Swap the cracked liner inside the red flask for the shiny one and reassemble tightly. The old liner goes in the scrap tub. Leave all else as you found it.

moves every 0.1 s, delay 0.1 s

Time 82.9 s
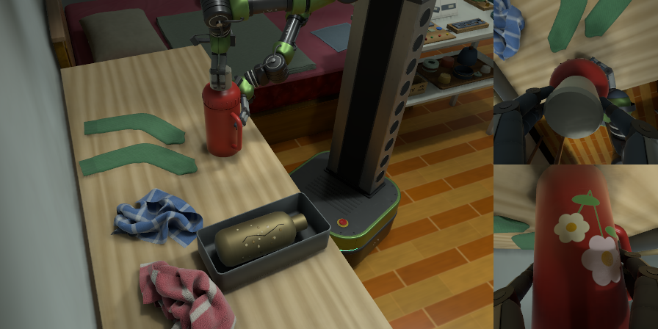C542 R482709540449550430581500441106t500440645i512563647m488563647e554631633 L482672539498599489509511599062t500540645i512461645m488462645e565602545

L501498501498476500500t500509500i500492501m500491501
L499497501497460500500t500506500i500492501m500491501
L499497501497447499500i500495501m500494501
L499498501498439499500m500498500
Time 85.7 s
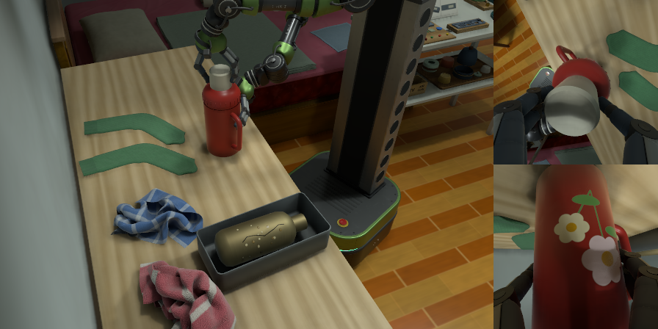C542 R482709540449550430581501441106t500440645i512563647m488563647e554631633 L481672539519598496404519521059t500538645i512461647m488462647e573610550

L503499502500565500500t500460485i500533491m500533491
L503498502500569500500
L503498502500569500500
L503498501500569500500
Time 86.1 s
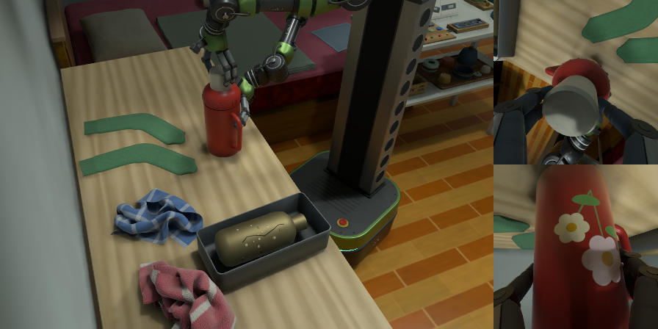C542 R482709540449550430581501441106t500440645i512563647m488563647e554631633 L481672540511598484442519579058t500536644i512461647m488462646e571607549

L504498500500569500500
L504498500500569499500
L504498500500569499500
L504498499500569499500
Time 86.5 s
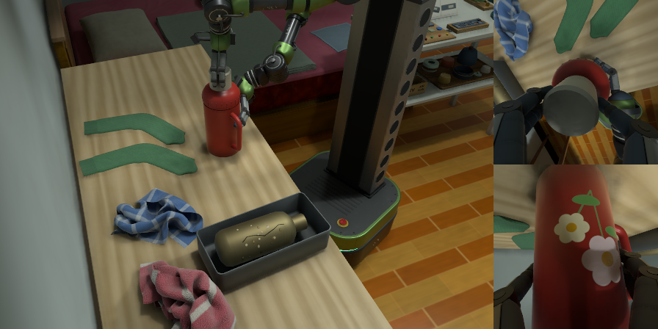C542 R482709540449550430581500441106t500440645i512563647m488563647e554631633 L482672540495598481520519596058t500536644i512461647m488462646e566602548

L503499499500569500500
L503499498499569500500
L503498498499569500500
L502499498499569500500
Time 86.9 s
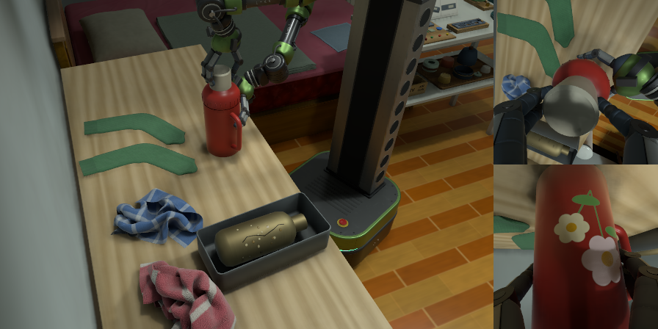C542 R482709540449550430581500441106t500440645i512563647m488563647e554631633 L482672539483598491585519550058t500536644i512461647m488462646e561597548

L501499498499569500500
L501499498499569501500
L500499498499569501500
L500499498499569501500
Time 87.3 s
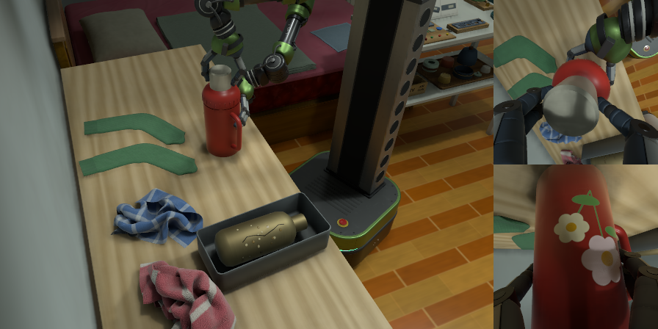C542 R482709540449550430581500441106t500440645i512563647m488563647e554631633 L482672539482598507594519471058t500536644i512461647m488462646e560597550

L499499499499569501500
L499499499499570502500
L499499499499570502500
L499499500500570502500
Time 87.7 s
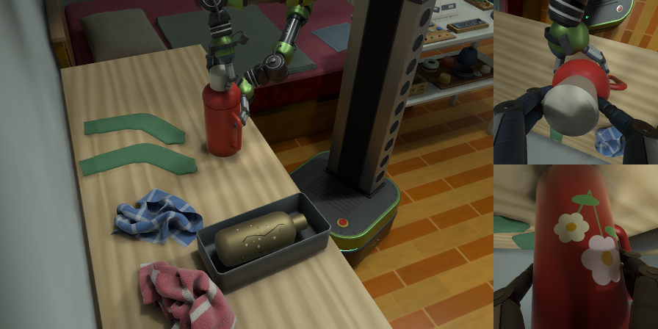C542 R482709541449550430581501441106t500440645i512563647m488563647e554631634 L482672539493598518542519411058t500536644i512461647m488462646e564601553

L499499501500569501500
L499498501500569501500
L499499501501569501500
L499499501501567502500
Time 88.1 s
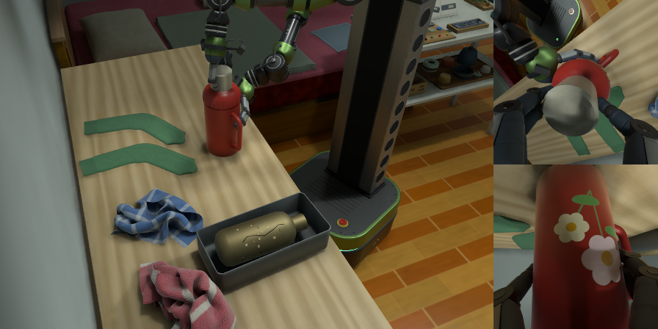C542 R482709541449550430581501441106t500440645i512563647m488563647e554631634 L482673539509598517462519410058t500537644i512461647m488462646e570607553

L499498501501558502500
L500498501501545501500
L500498501501527501500
hold
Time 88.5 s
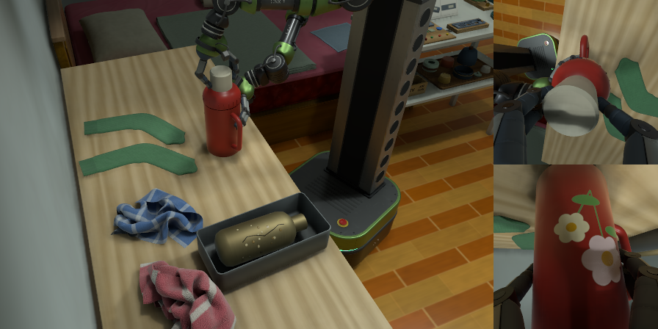C542 R482709541449550430581501441106t500440645i512563647m488563647e554631633 L481673539518598508412519457058t500536644i512462647m488462646e573610552

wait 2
L502498500500500500500
Lt500470491i500526494m500526494
Lt500489498i500509499m500509499
L502498500500499500500t500501500i500499500m500499500
Lt500502500i500498500m500498500
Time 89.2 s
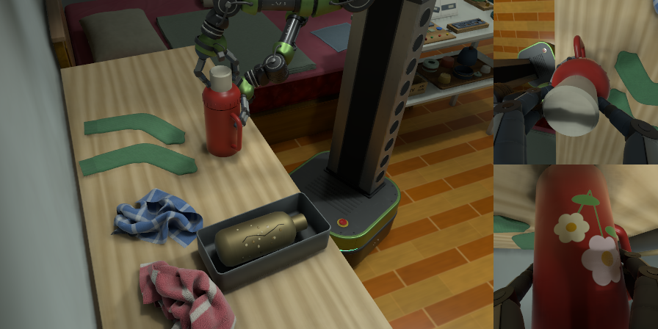C542 R482709540449550430581501441106t500440645i512563647m488563647e554631633 L481673539518598506408519467059t500537644i512461647m488462647e574610552

L501498500500497500500t500502500i500497500m500497500
L501498500500488500500t500503500i500496500m500496500
L502499500500475500500t500509501i500492500m500491500
L503499500500458500500t500508501i500494500m500494500
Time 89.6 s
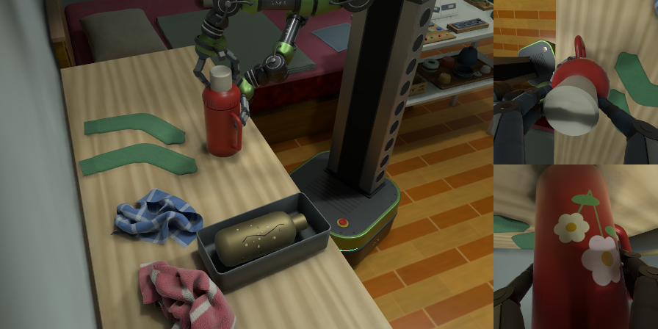C542 R482709540449550430581501441106t500440645i512563647m488563647e554631633 L481672539517598507409519462065t500540644i512458647m488459647e573610552

Rt500544497m500464500 L503500499500444500500i500497500
L503499499500436500500
L503499499500433500500
L503498499500432500500
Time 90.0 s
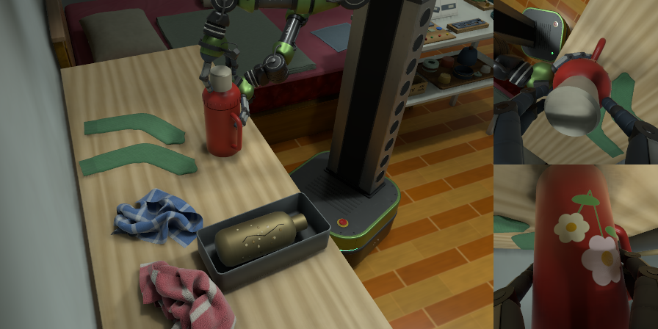C542 R482709540449550430581501441106t500440645i512563647m488563647e554631633 L481673539511598517447520418078t500548645i512453647m488453647e571608553

L503499500499432500500
L503499500499432500500
L504499501499432500500
L503498501500432500500
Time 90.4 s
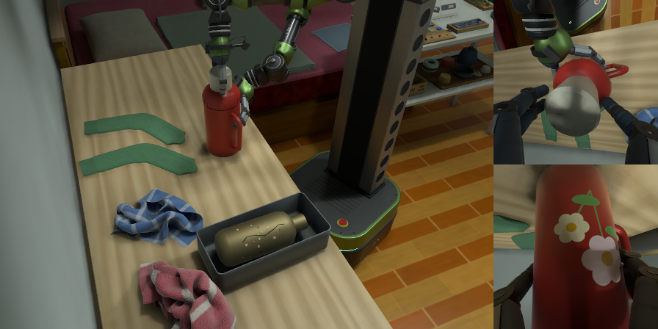C542 R482709540449550430581501441106t500440645i512563647m488563647e554631633 L482673539495598519524519405078t500548645i512453647m488453647e566604553

L503499501500432499500
L503499501500432499500
L503499501500432500500
L503498502500432500500
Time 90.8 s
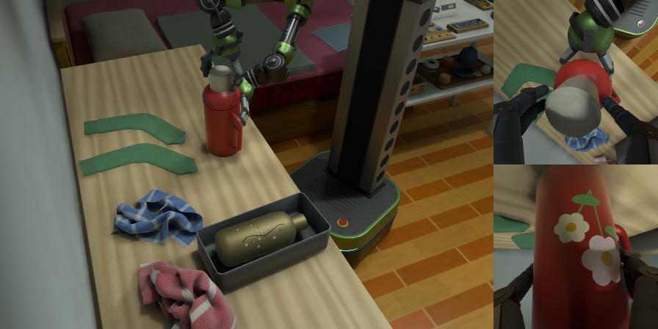C542 R482709540449550430581501441106t500440645i512563647m488563647e554631633 L482673539483598509587519454078t500548645i512453647m488453647e561598551

L502498502500432500500
L502498502501432500500
L501499502501432500500
L501499502501432500500
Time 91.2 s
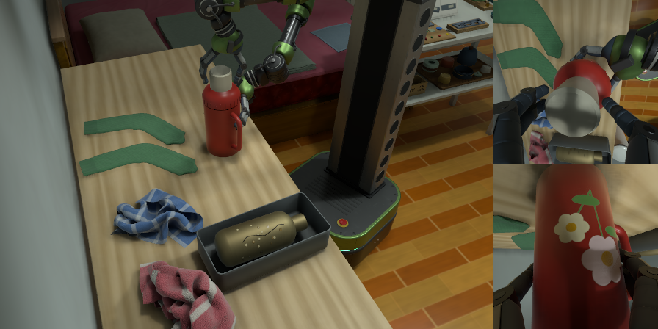C542 R482709540449550430581501441106t500440645i512563647m488563647e554631633 L482672540481598493593520532078t500548645i512453647m488453647e560596549

L501499502500432500500
L501499501500432500500
L500499501501432500500
L500499500501432500500
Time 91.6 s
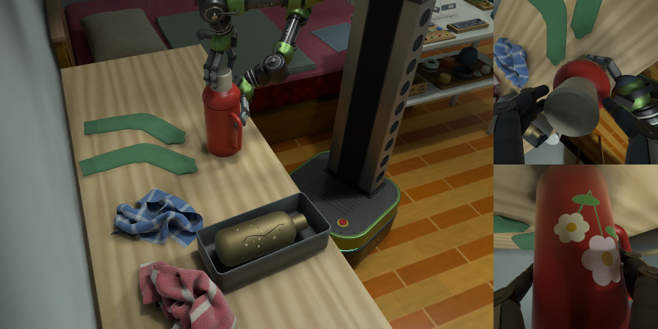C542 R482709540449550430581501441106t500440645i512563647m488563647e554631633 L482672540492598482539520590078t500548645i512453647m488453647e564600548

L500499500501432500500
L500499500500432501500
L500499500500432501500
L500499499500432501500
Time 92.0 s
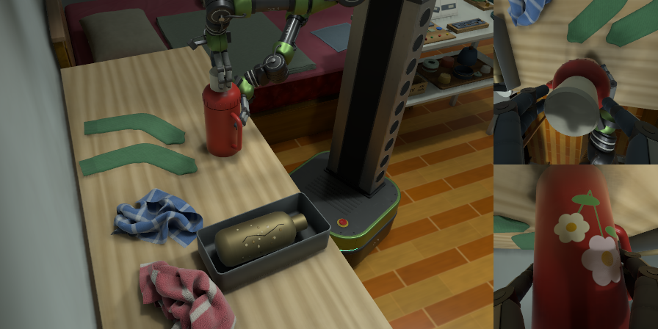C542 R482709540449550430581501441106t500440645i512563647m488563647e554631633 L481672540508598483460519589078t500548645i512453647m488453647e569606548

L500499499500434501500
L500499500500444501500
L500499500500457501500
L501499501500474500500
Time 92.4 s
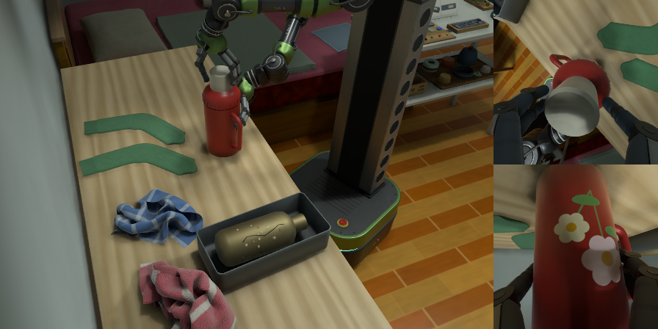C542 R482709540449550430581501441106t500440645i512563647m488563647e554631633 L481672539518598493408519534078t500548645i512453647m488453647e573609550

hold
hold
hold
hold
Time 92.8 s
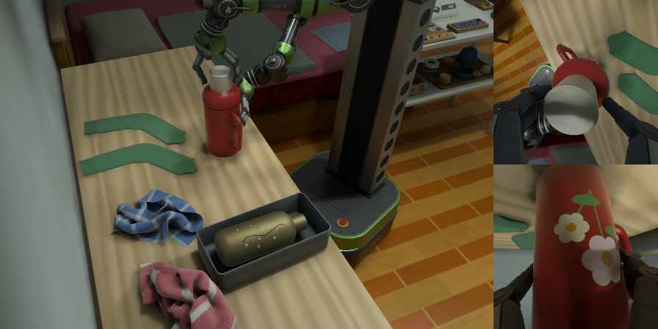C542 R482709540449550430581501441106t500440645i512563647m488563647e554631633 L481672539519598498403519512078t500548645i512453647m488453647e573610551

Lt500491500i500508500m500508500
L502499500500501500500t500488500i500512500m500512500
Lt500488500i500512500m500512500
L502499500500504500500t500499500i500500499m500501500
L501500501500513500500t500486497i500510498m500510498
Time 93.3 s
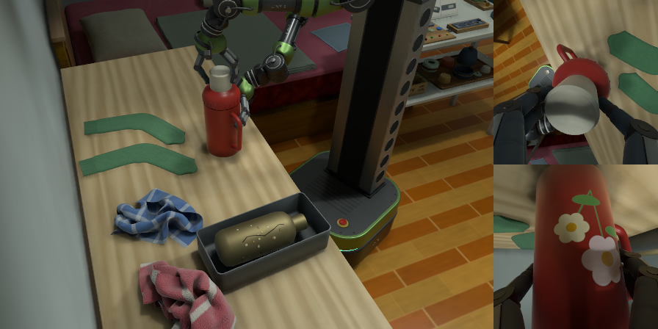C542 R482709540449550430581500441106t500440645i512563647m488563647e554631633 L481672539519598498403519513062t500540646i512461647m488461647e573610551

L501500501500527500500t500471492i500522496m500521496
L502499501500545500500t500461485i500531492m500530492
L503499502500560500500t500463487i500530493
L503499502500569500500t500461485i500533491m500534491
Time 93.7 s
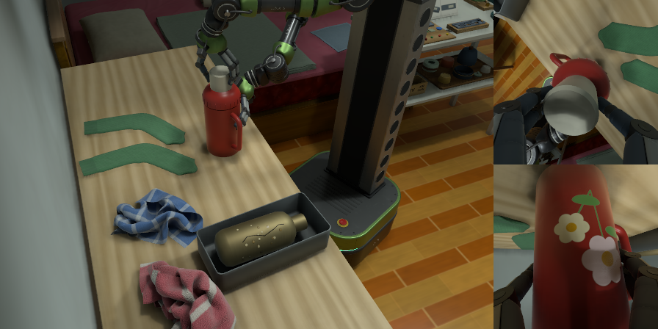C542 R482709540449550430581501441106t500440645i512563647m488563647e554631633 L481673540517598490414520547058t500537644i512461646m488462646e573609550

L503499502500573500500i500534491
L504499501501574500500
L504499500501574500500
L504499500500573499500
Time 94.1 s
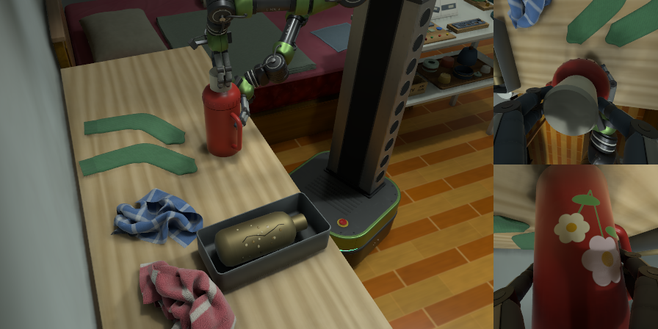C542 R482709540449550430581500441106t500440645i512563647m488563647e554631633 L481673540503598481481519596058t500536644i512461646m488462646e569606548

L504499499500573499500
L504499499500573499500
L503499498500574499500
L503499498499574500500
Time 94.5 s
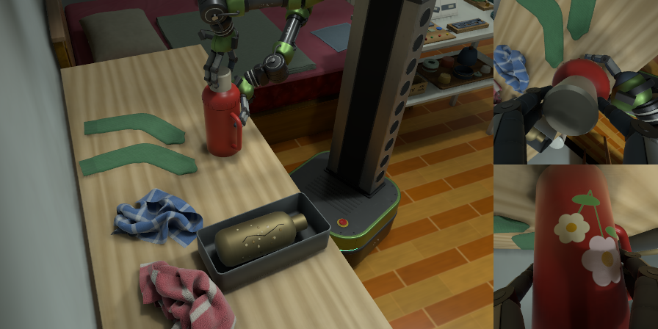C542 R482709540449550430581500441106t500440645i512563647m488563647e554631633 L482673540487598486563519576058t500536644i512461646m488462646e563599548

L502499498499574500500
L502499498499573500500
L501499498499573500500
L500499498499574501500
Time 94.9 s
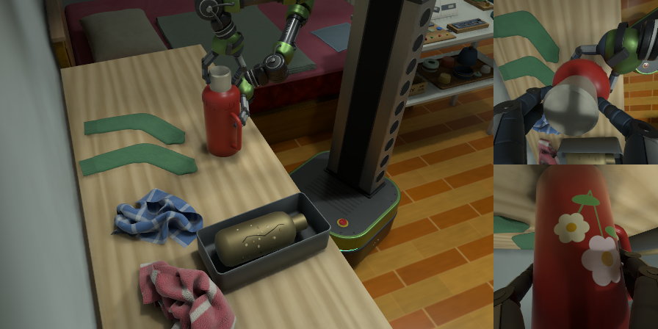C542 R482709540449550430581500441106t500440645i512563647m488563647e554631633 L482673539481598501598519499058t500536644i512461646m488462646e559596549

L500499498499574501500
L500499499499574501500
L499499499499573501500
L499499499499568502500
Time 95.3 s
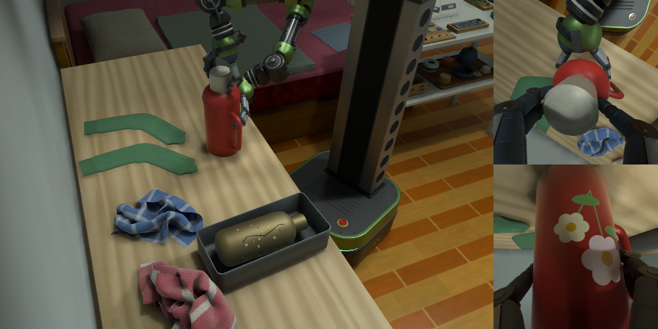C542 R482709541449550430581500441106t500440645i512563647m488563647e554631633 L482673539489598516561519423058t500536644i512462646m488462646e562599552

L499499499499562502500
L499499500500554502500
L499498500500546501500
L499498501500538501500
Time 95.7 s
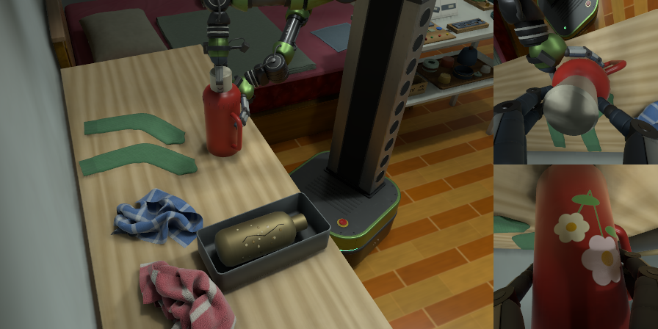C542 R482709541449550430581501441106t500440645i512563647m488563647e554631634 L482673539502598519494519402058t500536644i512461646m488462646e567604553

L500498501500532501500
L500498501500526501500
L501498500500523501500
L501498500501519501500
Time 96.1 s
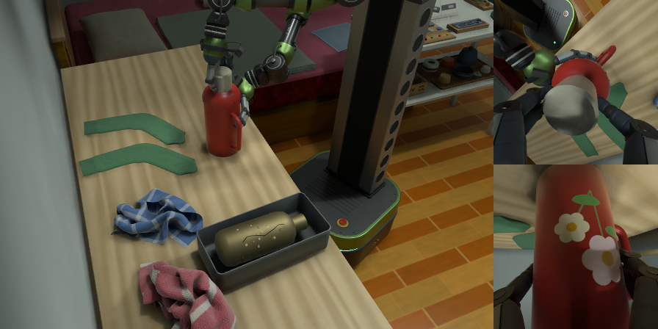C542 R482709541448550431580501440106t500440645i512563647m488563647e554631633 L481673539509598517459519411058t500536644i512461646m488462646e570607553

L501498500501517501500
L501498500501515500500
L501498500500514500500
L501498501500511501500
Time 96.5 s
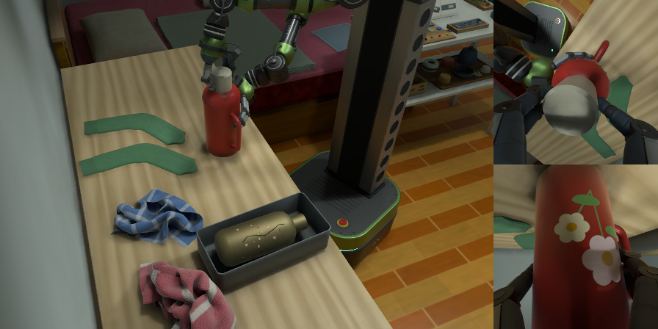C542 R482709541447550432580501439106t500440645i512563647m488563647e554631633 L481673539511598515444519420058t500536644i512461646m488462646e571608553

L502498501500508501500
L502498501501507501500
L502498500501507500500
L501498500501507500500
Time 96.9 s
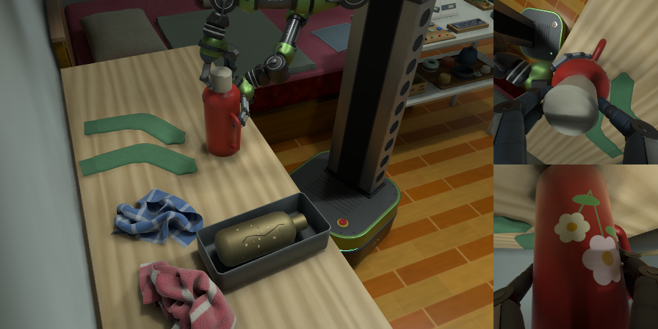C542 R482709541447550432579501439106t500440645i512563647m488563647e554631633 L481673539512598514438519424058t500536644i512461646m488462646e571609553

L501498500500507500500
L501498500500508501500
R501499500500500500500 L502499500500499500500
hold
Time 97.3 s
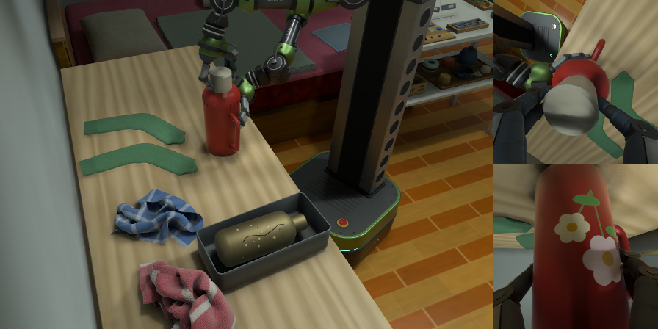C542 R482709541445550433578501438106t500440645i512563647m488563647e554631632 L481673539513598514436519426058t500536644i512461646m488462646e571608553

hold
R501499501
hold
Rt500527501i500477502m500478502 Lt500476494i500521496m500521496
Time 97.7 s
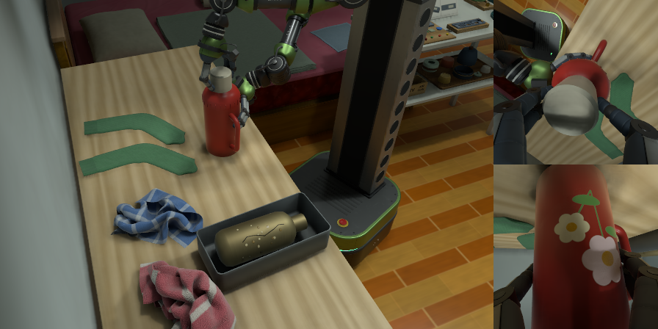C542 R482709541445550433578502437106t500440645i512563647m488563647e553631632 L481673539513598514438519423058t500536644i512461646m488462646e571608553

Rt500505501i500496501m500496501 Lt500496500i500504500m500504500
R502499500501498499500t500499500i500501500m500501500 L502499500500501500500t500501500i500499500m500499500
Rt500498500i500502500m500502500 Lt500502500i500498500m500498500
R503497503t500497500i500503500m500503500 L502498500500500501500t500503500i500497500m500497500
R509492509t500493500i500506500m500506500 L502494500t500506500i500494500m500495500
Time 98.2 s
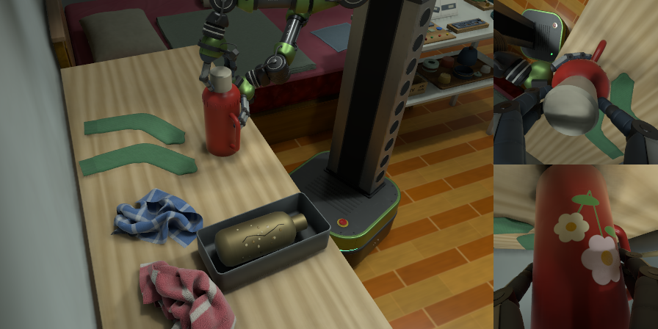C542 R482709541446551433578502438112t500437645i512566647m488565647e554631632 L481673539513598514438519424064t500540644i512459646m488459646e571608553

R515485517t500487500i500507500m500508500 L502489500t500515501i500487500m500485500
R521480524t500490500 L502483500t500521501i500480500m500478500
R523476529502500499500t500495500 L502478501500500501500t500521501i500481500m500481500
R525472531506500496500i500501500 L502474501500500506500t500513500
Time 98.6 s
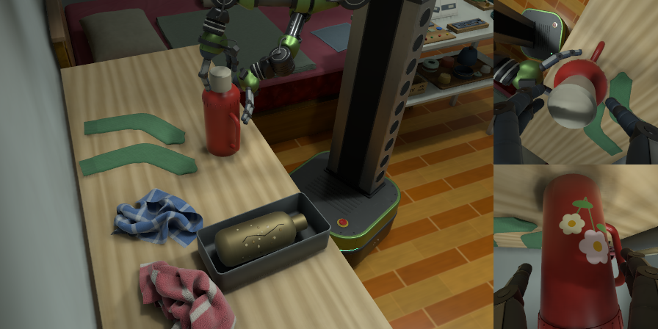C542 R487704547446552433579501438126t500424645i512573646m488574646e557631641 L481669539512598514438518424099t500557646i512443647m488441647e572609553

R525470530510500493500 L503470500499500511500
R524469529513500490500t500501500 L507465499498500517500
R522471525513500490500 L515465497498500519500
R518477519511500492500 L528473495498500521500
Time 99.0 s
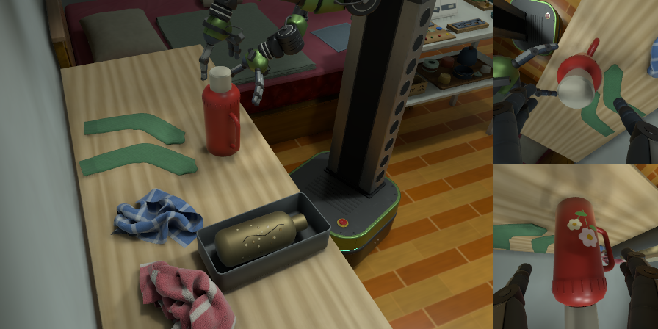C542 R495694558452564440579502438126t500425645i512574646m488574647e562630655 L482659539497599513436508423115t500566646i512435647m488435647e578614553

R513485513508500495500 L538483492498500521500
R507492506 L544492491498500521500
L545496490498500521500
L543498491498500520500
